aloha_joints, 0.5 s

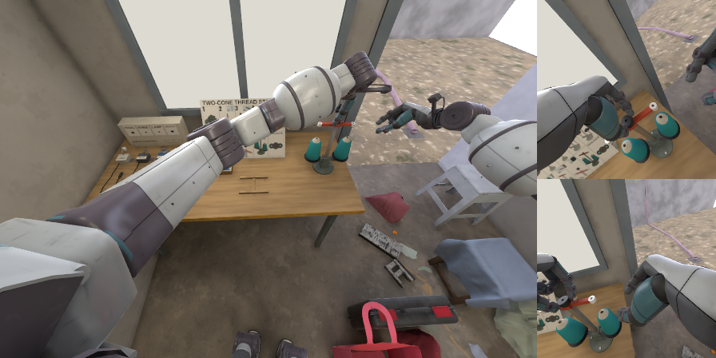R joints 66 53 -58 80 83 -38 40, 851 -300 281, 12 66 -74, 98 -17 0, 20, tips 21 30 153, 23 86 154, 8 54 93. L joints 77 5 -62 70 27 -85 56, 850 -129 291, 0 1 -100, -100 -7 0, 3, tips 9 -42 153, 36 -75 155, 9 -55 88. Torso joints 558. Base. Camera 117 15 752, 61 13 -78, 20 -98 0
[1.335, 0.084, -1.077, 1.222, 0.472, -1.480, 0.986, 0.02, 0.009, -0.042, 0.153, 0.036, -0.075, 0.155, 0.009, -0.055, 0.088, 1.158, 0.923, -1.015, 1.404, 1.451, -0.670, 0.705, 0.17, 0.021, 0.030, 0.153, 0.023, 0.086, 0.154, 0.008, 0.054, 0.093, 0.558, 0.000, 0.000, 0.000]

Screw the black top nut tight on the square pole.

[1.335, 0.085, -1.077, 1.223, 0.472, -1.479, 0.986, 0.03, 0.002, -0.041, 0.153, 0.042, -0.076, 0.155, 0.009, -0.055, 0.087, 1.158, 0.923, -1.015, 1.404, 1.451, -0.670, 0.705, 0.17, 0.022, 0.030, 0.153, 0.023, 0.086, 0.154, 0.008, 0.055, 0.092, 0.558, 0.000, 0.000, 0.000]
